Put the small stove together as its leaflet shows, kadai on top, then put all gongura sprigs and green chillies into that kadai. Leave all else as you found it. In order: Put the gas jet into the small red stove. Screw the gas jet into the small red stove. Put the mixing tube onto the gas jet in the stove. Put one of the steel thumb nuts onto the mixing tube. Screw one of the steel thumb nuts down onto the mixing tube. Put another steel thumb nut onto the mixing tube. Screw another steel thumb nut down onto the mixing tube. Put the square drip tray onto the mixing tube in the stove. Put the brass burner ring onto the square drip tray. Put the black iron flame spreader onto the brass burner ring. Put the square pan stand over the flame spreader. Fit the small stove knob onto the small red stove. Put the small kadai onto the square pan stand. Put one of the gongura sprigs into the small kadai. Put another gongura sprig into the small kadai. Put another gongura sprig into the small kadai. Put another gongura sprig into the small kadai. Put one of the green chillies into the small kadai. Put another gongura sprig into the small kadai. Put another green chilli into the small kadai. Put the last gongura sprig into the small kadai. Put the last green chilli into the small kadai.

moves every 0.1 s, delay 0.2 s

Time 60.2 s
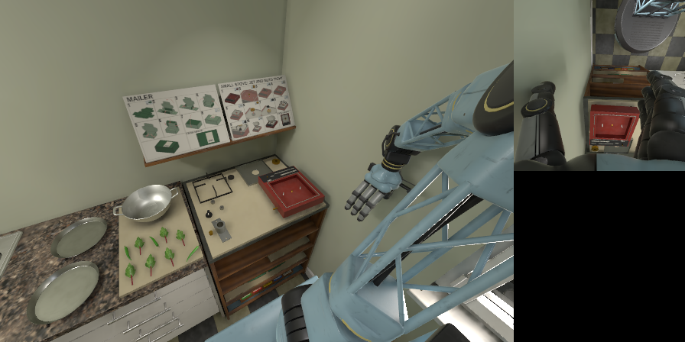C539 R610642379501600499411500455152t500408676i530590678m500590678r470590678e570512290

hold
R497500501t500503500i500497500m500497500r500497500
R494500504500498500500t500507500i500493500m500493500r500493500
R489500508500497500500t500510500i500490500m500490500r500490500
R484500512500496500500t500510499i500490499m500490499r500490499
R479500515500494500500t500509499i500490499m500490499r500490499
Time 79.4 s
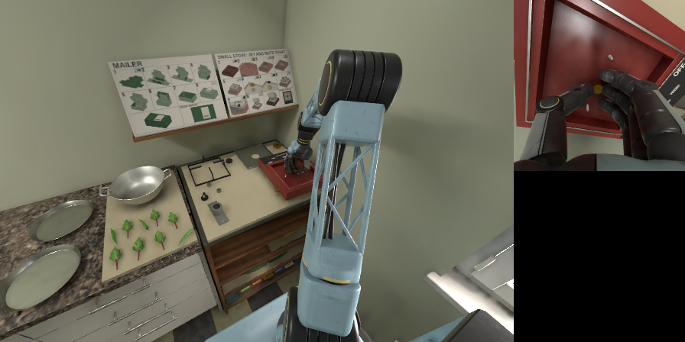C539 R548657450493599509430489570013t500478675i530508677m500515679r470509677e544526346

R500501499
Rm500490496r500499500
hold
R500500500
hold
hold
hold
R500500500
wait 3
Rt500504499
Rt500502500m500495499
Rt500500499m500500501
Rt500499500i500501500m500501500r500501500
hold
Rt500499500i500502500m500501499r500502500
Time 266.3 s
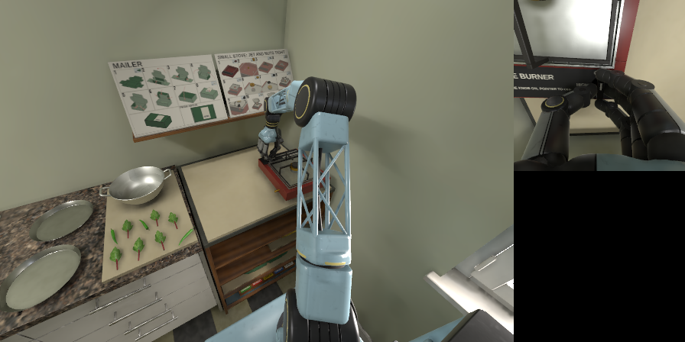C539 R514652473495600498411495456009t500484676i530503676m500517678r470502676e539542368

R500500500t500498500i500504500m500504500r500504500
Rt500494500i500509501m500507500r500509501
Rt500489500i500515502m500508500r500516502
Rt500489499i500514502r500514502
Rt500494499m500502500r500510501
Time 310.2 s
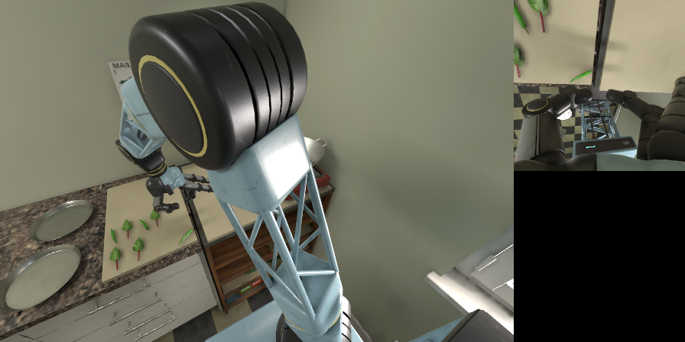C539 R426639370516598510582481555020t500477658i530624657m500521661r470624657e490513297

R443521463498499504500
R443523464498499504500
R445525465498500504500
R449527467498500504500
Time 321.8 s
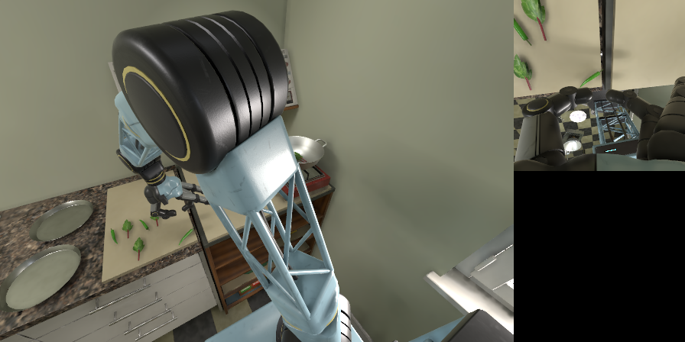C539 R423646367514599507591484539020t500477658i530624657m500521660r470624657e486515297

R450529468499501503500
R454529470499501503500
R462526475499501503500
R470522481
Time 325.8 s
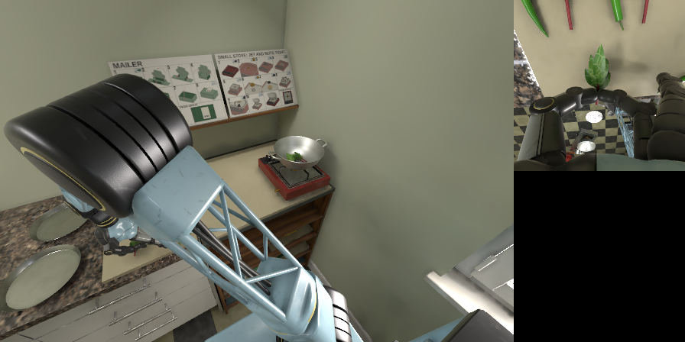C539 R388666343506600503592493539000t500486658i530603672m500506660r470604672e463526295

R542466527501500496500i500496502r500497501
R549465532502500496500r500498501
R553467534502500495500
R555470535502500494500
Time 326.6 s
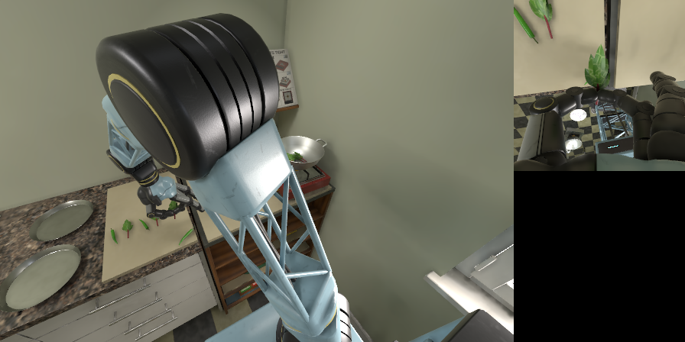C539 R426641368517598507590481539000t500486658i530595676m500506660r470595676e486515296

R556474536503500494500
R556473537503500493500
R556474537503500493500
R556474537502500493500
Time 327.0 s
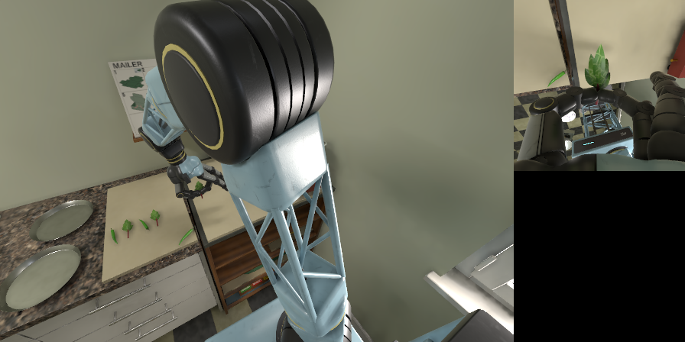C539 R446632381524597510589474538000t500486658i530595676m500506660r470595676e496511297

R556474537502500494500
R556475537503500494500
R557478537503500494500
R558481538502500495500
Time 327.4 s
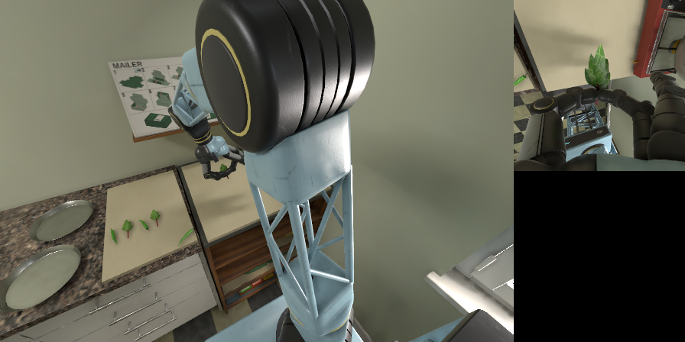C539 R472620398532594513586465537000t500486658i530595676m500506660r470595676e504509298

R559484539502500496500
R559488539502500496500
R560490539
R560495540501500498500
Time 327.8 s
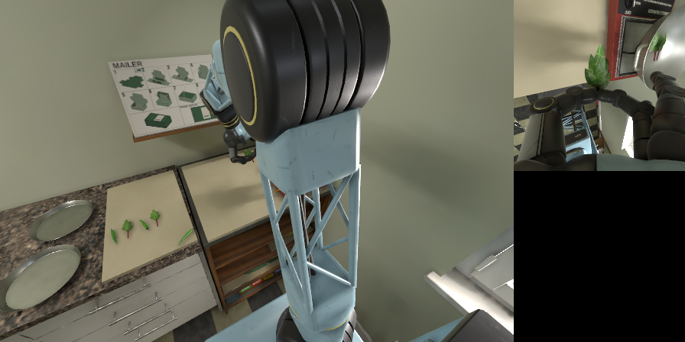C539 R493613412537592515584460536000t500486658i530595676m500506660r470595676e508509301

R561497540501500498500
R561499539
R560501539
R556507537
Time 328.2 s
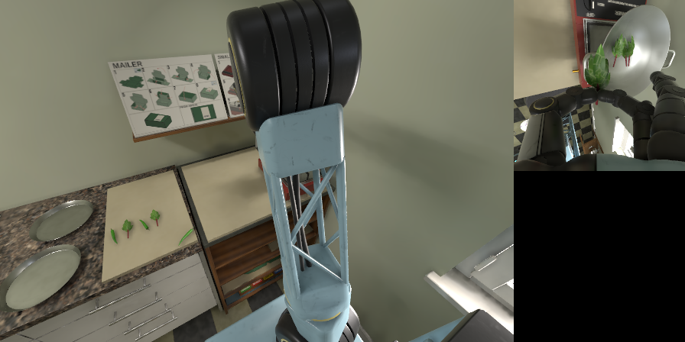C539 R522610431540590516583457536000t500486658i530595676m500506660r470595676e507511309

R549514533
R536521524
R523527516
R512532509
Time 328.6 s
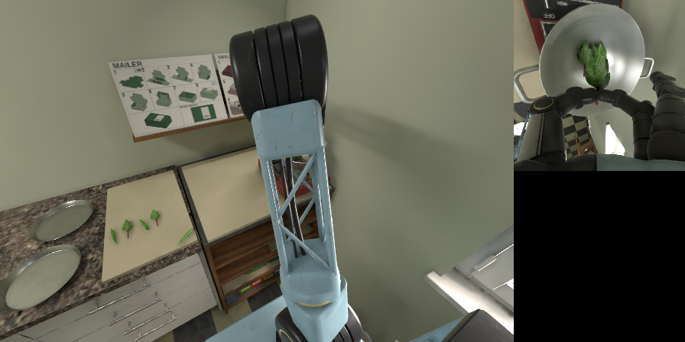C539 R544614445540590515583457536000t500486658i530595676m500505660r470595676e506516323

R506535505t500506497m500491495
R502534502t500502499m500497498
R500529500t500499500m500501500
R500517500
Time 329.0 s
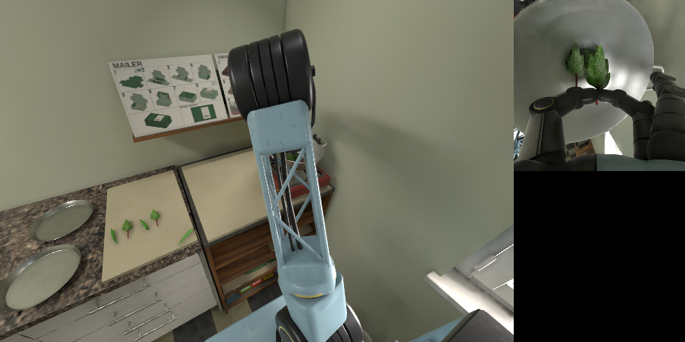C539 R549627449540590516583457536000t500486658i530595676m500505660r470595676e505520332

R500505500501500500500t500498500m500501500
Rt500496500i500512494m500506500r500512494
Rt500493500i500519489m500509499r500517491
Rt500491500i500522486m500512500r500517490
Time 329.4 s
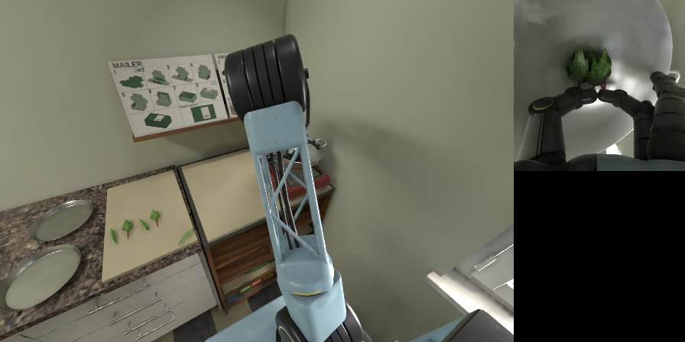C539 R549633449540590517583457535000t500484658i530595676m500507661r470596676e503521334

Rt500492500i500516489m500510500r500516489
Rt500496500i500511491r500513490
Rt500499500i500506495
R500497500t500501500i500504497r500504496
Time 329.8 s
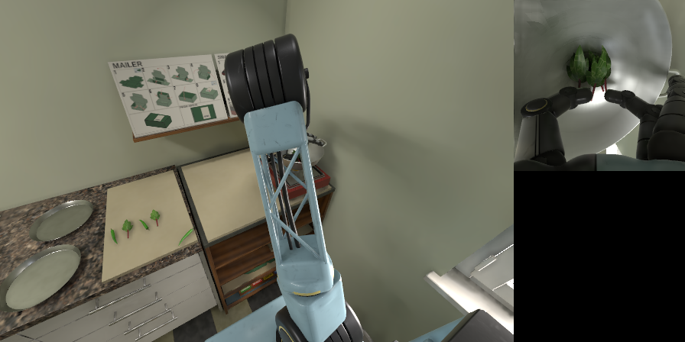C539 R549633449540590517583457535020t500476658i530619662m500519660r470618663e503521334

R500484500r500502498
R498468499500499500500i500501499
R490458493498495500500
R480458486495491500500r500501499
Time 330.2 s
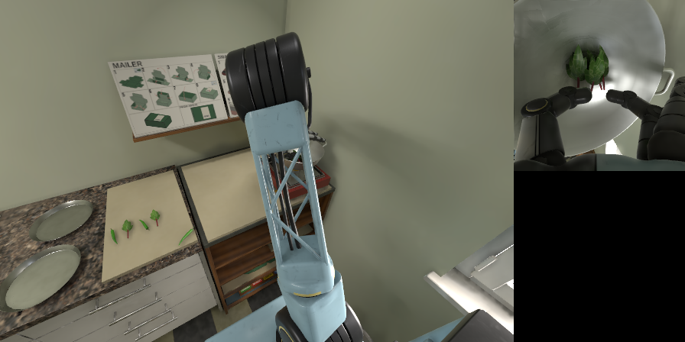C539 R549629449540590517583457535021t500476658i530625657m500521660r470624658e504521333

R463470475492483501500
R450484466489476501500
R442495460487472502500
R441500460487471502500
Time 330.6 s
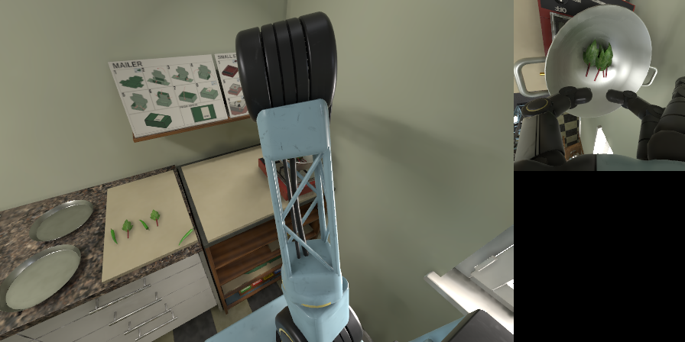C539 R538614441536592517575461553021t500476658i530625657m500521660r470625657e508515322

R441504460487471502500
R441506459488471503500
R440511459489470503500
R441516460490469503500
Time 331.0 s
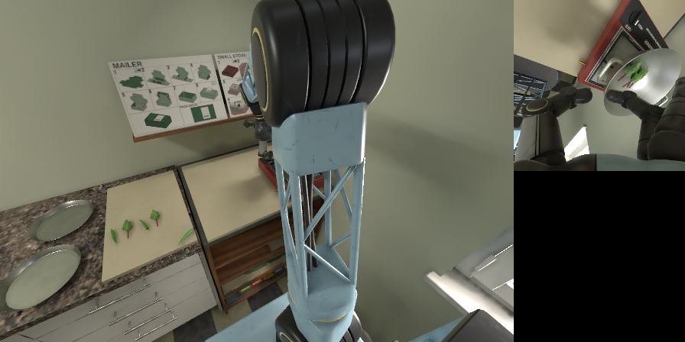C539 R516614426529595515550472582021t500476658i530625657m500521660r470625657e513510309

R443522461490469504500
R444526462491469504500
R446531463492469504500
R447534463493470505500
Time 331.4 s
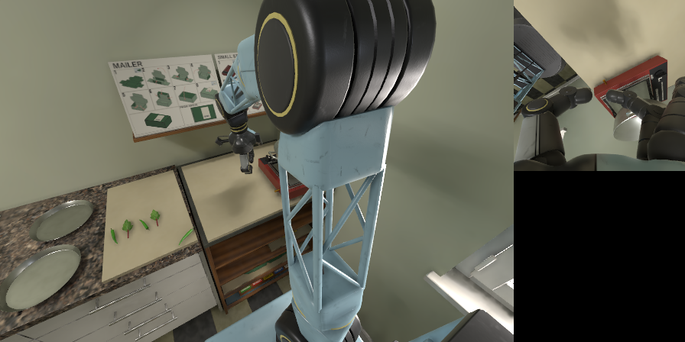C539 R492620410520597512510486598021t500476658i530625657m500521660r470625657e515508301

R448537464493470505500
R449538465494470505500
R449538465496470505500
R449538464497470506500
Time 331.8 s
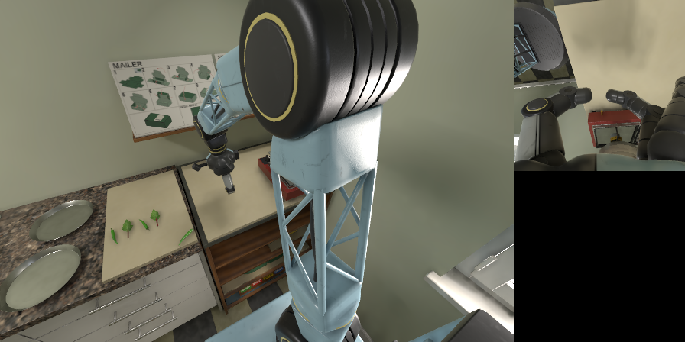C539 R470633394510599509467495594021t500476658i530625657m500521660r470625657e513508301

R450538464497472505500
R450538466497475505500
R452536468498480505500e474508509
R457533470499484504500
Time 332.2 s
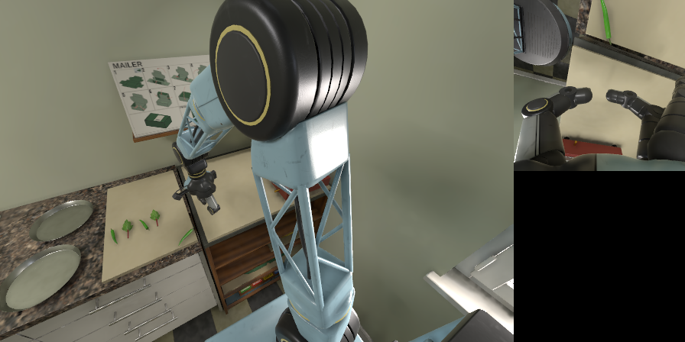C539 R446651378501600506428497569021t500476658i530625657m500521660r470625657e506510304

R464528475500488503500
R472523481500492503500
R484513489
hold
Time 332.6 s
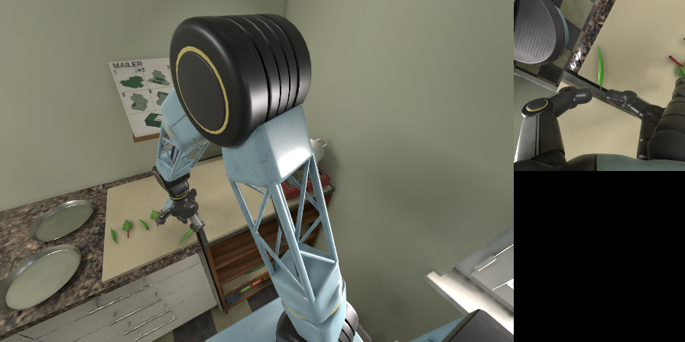C539 R431662367496600504415495553021t500476658i530625657m500521660r470625657e495514307

R500501499
hold
hold
hold
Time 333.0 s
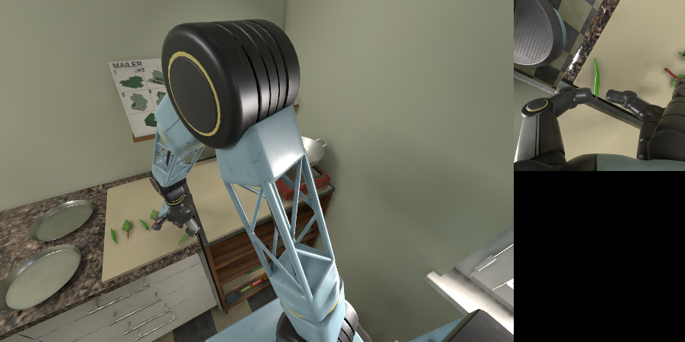C539 R427666364494600504414493551021t500476658i530625657m500521660r470625657e492515308

R500510499
R499520498
R499524498499501500500
R500519499
R500510500
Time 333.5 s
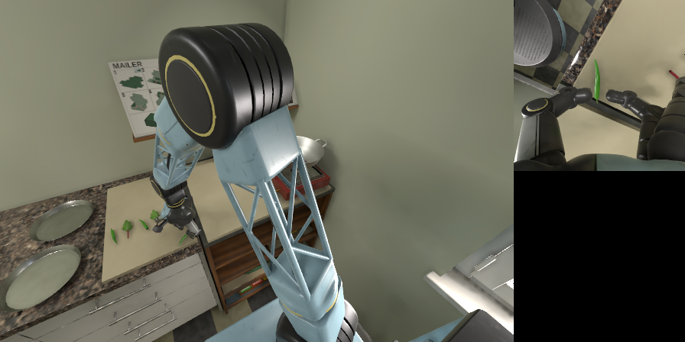C539 R427670364494600504414493551021t500476658i530625657m500521660r470625657e490516310

hold
Rt500501501m500498500
Rt500504501m500495500
Rm500495500
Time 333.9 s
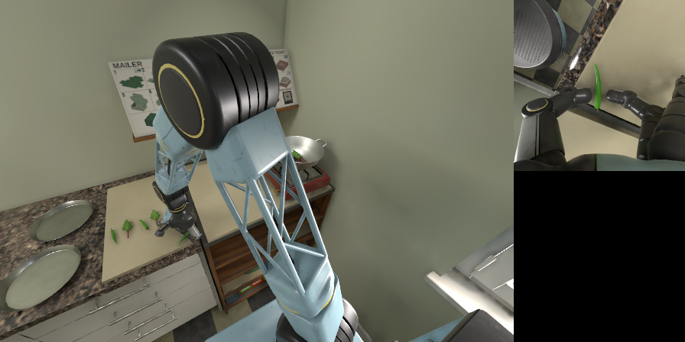C539 R427675364494600503414494551021t500477657i530625657m500521660r470625657e487518313

Rt500504500m500495500
Rt500504500m500495500
Rm500495500
R500501500t500504500m500495500
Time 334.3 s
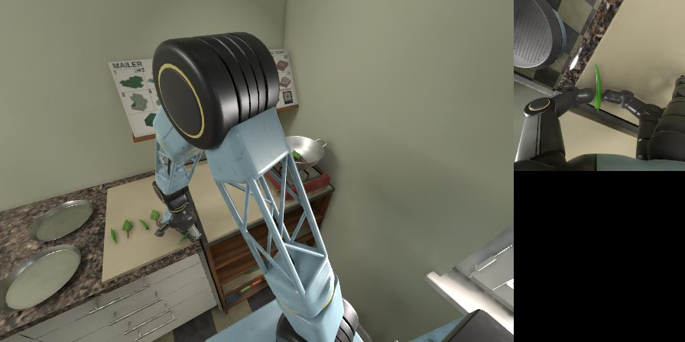C539 R427675363494600503414494551013t500479658i530625657m500516660r470625657e487518313

Rt500504500m500495500
Rt500499500m500499500
Rt500501499i500498502m500496497r500498502
Ri500494505m500495497r500494505
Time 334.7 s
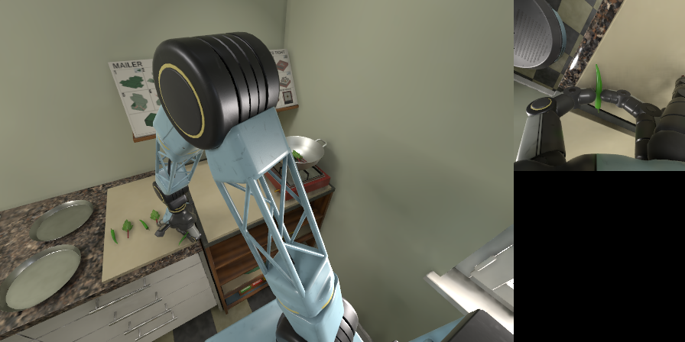C539 R427675363494600503414494551005t500483658i530625657m500511661r470625657e487518313

R499498500t500503499i500493506m500495497r500493506
R499494500i500493506r500493506
R500489500i500493505r500494505
R501485500t500503499i500496503r500495504
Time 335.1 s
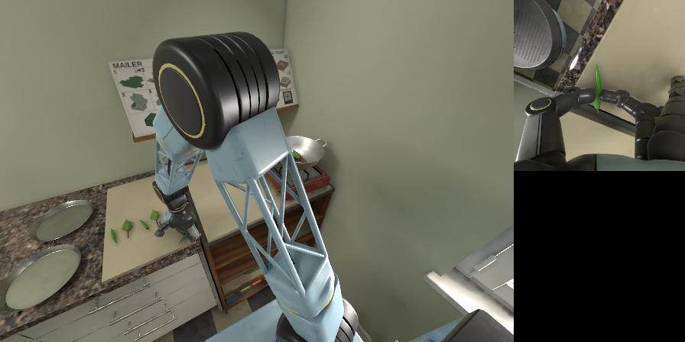C539 R427675363494600503414494551004t500482657i530619662m500510660r470619662e488518312

R500482500i500497502r500497502
R499483500
R500489500
Ri500499501m500495498r500499500
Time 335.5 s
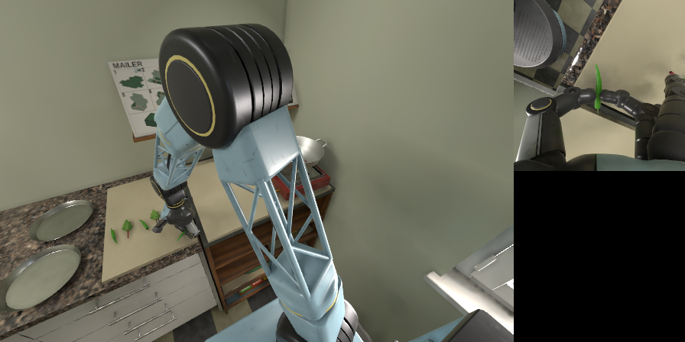C539 R426668363494600503415493551004t500483658i530614666m500510660r470613666e491516310

hold
hold
R507490505501500500500
R516479511501500501500
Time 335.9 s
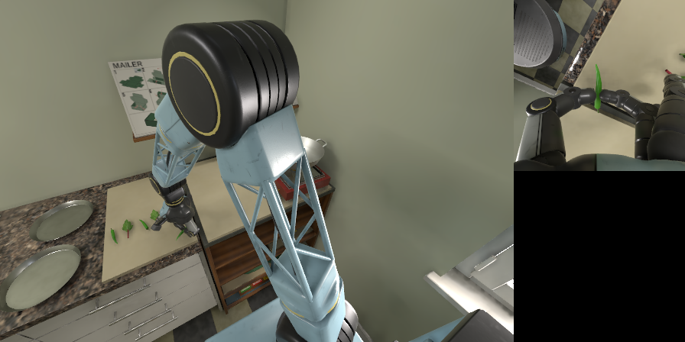C539 R426666363494600503415493551004t500483658i530613666m500510660r470612666e492515309

R528468518502500503500
R536462524502500504500
R542459529503500505500
R545460531503500505500
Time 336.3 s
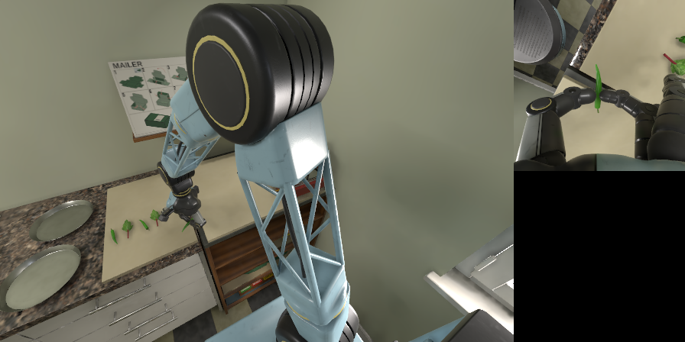C539 R434657369491599505415490551004t500483658i530613667m500510660r470612666e500512305

R547462532503500505500
R547464533503500505500
R548464534503500505500
R548464533504500505500
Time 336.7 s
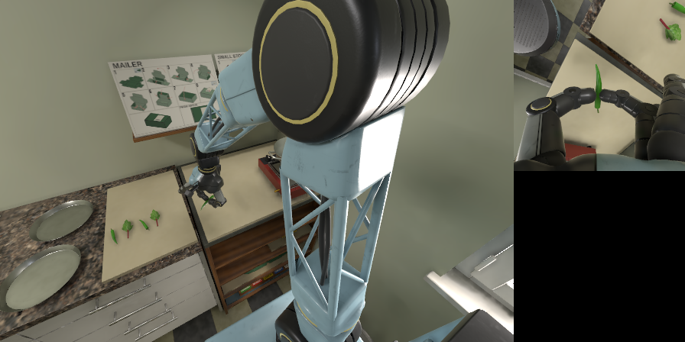C539 R453640382483598510416481550004t500483658i530613667m500510660r470612666e516507297

R548464533504500505500
R549466533503501505500
R550469535503501505500
R551472536503500504500
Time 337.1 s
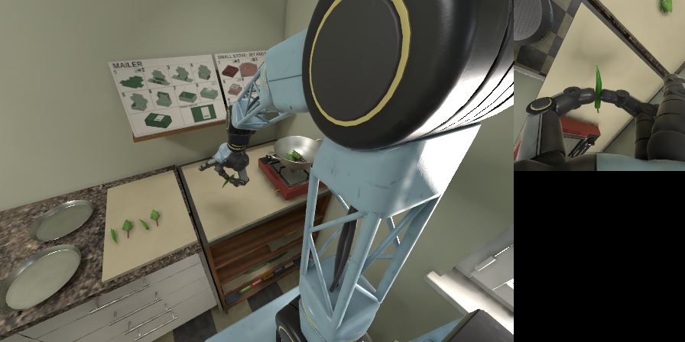C539 R473625396475596515418471549004t500483658i530613667m500510660r470612666e526506291

R552476537503500504500
R553481538503500504500
R555486539502500503500
R556489538502501502500
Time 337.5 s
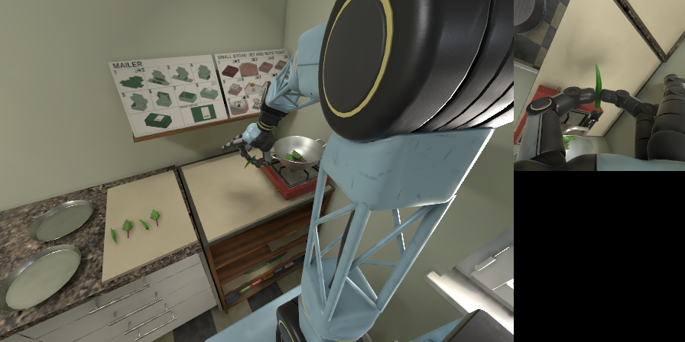C539 R491614410469593518420464548004t500483658i530613667m500510660r470612666e529506292

R556494539501501502500
R556498539501500502500
R556500540501500501500
R555502539502501501500e501513544
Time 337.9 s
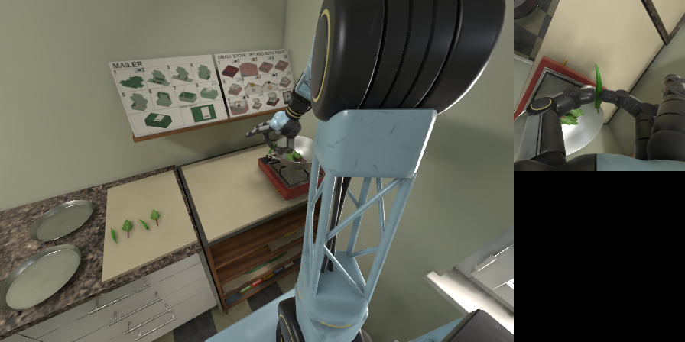C539 R518609428465591520422459547004t500483658i530613667m500510660r470612666e528507304

R551507535e503515544
R544514531501500501500e506515542
R533522523e507514534
R522527515e505511525
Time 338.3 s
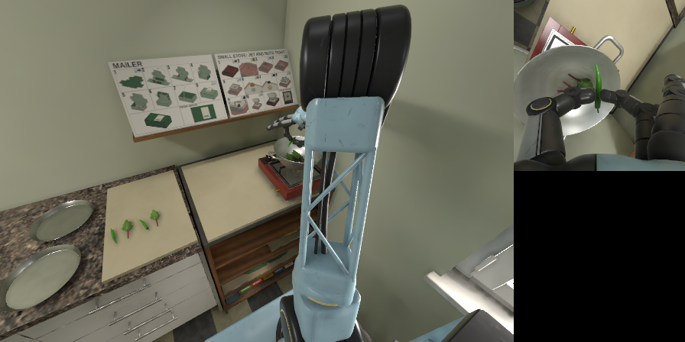C539 R539611443463591521422458547004t500483658i530613667m500510660r470612666e528513322

R511530508501501500500e503509517
R506532504m500497499e502507514
R503532501t500501500m500499500e501506511
R501527500t500499500m500500499e500505509
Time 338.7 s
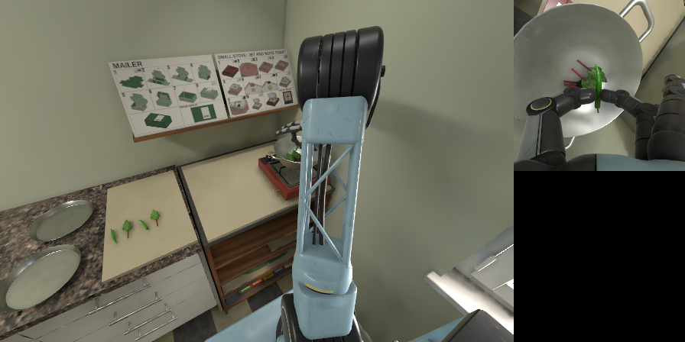C539 R548622450462590522423457547004t500483658i530613667m500510660r470612666e531518335

R499515500m500501500
Rt500499500
Rt500498500m500501500
Rt500496500m500503500
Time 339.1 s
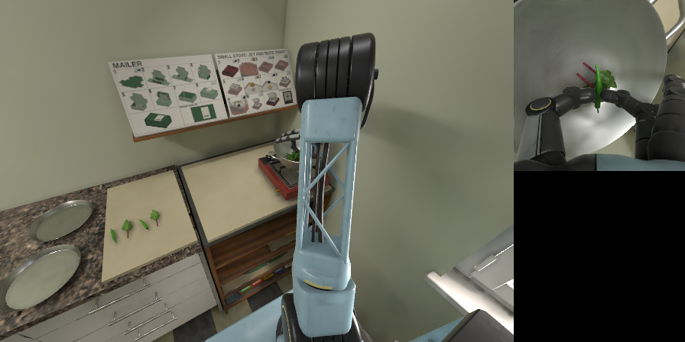C539 R548632450462590522423456547006t500482658i530613667m500511660r470612666e531520339

Rt500494500i500504497m500509500r500504497
Ri500508494m500509500r500508494
Rt500498500i500509493r500509494
Ri500507494r500507495
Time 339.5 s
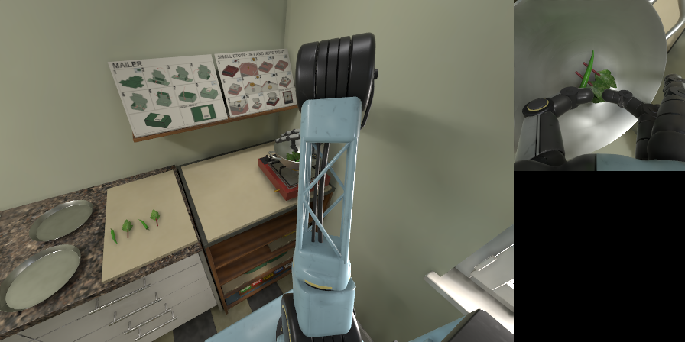C539 R548631450463590522423457547016t500477658i530615665m500517660r470614665e531520339

R500499500i500504496r500504496
R500488499t500501500i500503497r500502498
R499473499i500505496r500505496
R491461495501498499500i500503497r500505496
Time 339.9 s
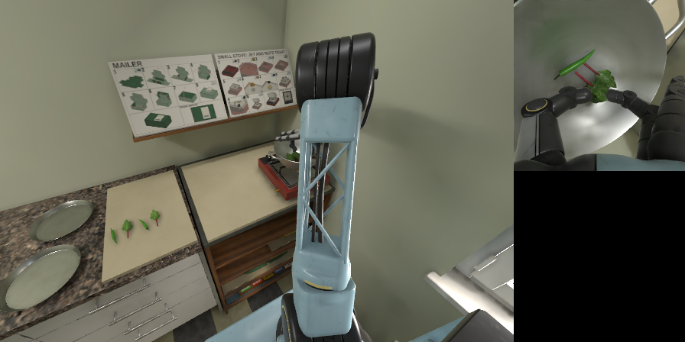C539 R548631450463590522423457547021t500476658i530621660m500521661r470621660e531520339

R480459490501496498500i500503497
R462470483501494497500
R448484477500492496500
R439494473500491495500
